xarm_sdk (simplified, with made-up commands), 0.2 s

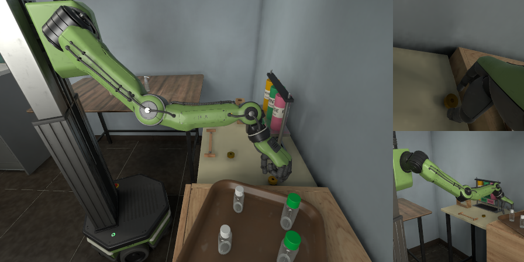R 584 -544 817, -1 0 -100, 48 -88 -1, 24, tips 15 20 125, 15 74 126, 6 43 74, -10 40 66. Base. Camera 236 -906 1292, 23 81 -55, 95 -30 -6
arm.set_servo_cartesian([584.4, -543.5, 817.0, -179.6, 0.4, 28.7])
arm.set_gripper_position(213)
arm.move_thumb(15.2, 19.5, 124.5)
arm.move_index(14.9, 73.6, 125.7)
arm.move_middle(6.3, 43.5, 74.4)
arm.move_ring(-10.1, 40.3, 66.3)
base.move(0.0, 0.0, 0.0)

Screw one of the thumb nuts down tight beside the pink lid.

arm.set_servo_cartesian([584.6, -543.7, 796.8, -179.8, 0.0, 30.2])
arm.set_gripper_position(194)
arm.move_thumb(15.2, 21.3, 124.5)
arm.move_index(14.8, 72.8, 125.7)
arm.move_middle(6.3, 43.5, 73.9)
arm.move_ring(-10.1, 40.3, 65.9)
